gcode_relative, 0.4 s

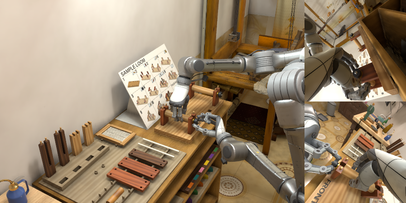R 553 238 846, 3 -9 -100, -39 92 -9, 26, tips 15 26 134, 26 69 135, 7 69 135, -11 46 60. L 482 202 840, 92 40 0, -39 90 -20, 34, tips 14 -25 134, 26 -76 135, 7 -75 135, -11 -44 71. Base. Camera -424 1069 1678, 71 -49 -51, -58 -81 -2

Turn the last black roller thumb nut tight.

T1 G91 G1 X0.0 Y0.0 Z0.0 A0.0 B0.0 C0.0 S11.3
T2 G91 G1 X0.1 Y0.2 Z-0.2 A0.5 B0.3 C0.0 S20.3
T2 M100 (thumb) 1.0 -5.6 0.0
T2 M100 (index) 0.0 7.6 0.1
T2 M100 (middle) 0.0 4.7 0.0
